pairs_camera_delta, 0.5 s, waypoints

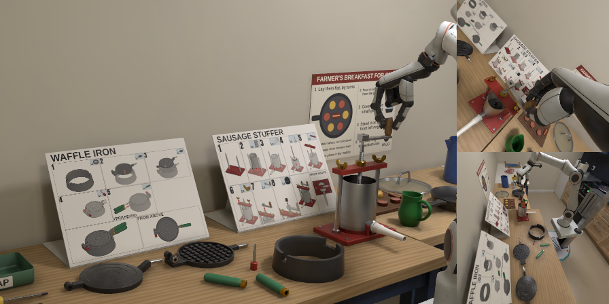R 475 -86 1944, -6 97 25, -81 -20 55, 12, tips 21 50 176, 34 85 178, 9 83 178, -14 61 80, -31 59 72. Base. Camera 691, 4 -97 -24

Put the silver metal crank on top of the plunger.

position x=+0 y=+4 z=+1 rotation rx=+0.0 ry=-0.1 rz=+0.1 grip=-12 thumb thumb_x=+3 thumb_y=+22 thumb_z=-7 index index_x=-3 index_y=-14 index_z=-5 middle middle_x=+0 middle_y=-9 middle_z=-4 ring ring_x=-1 ring_y=+0 ring_z=+0 little little_x=+1 little_y=+0 little_z=+0 | base forward=+0 left=+0 turn_left=+0.0
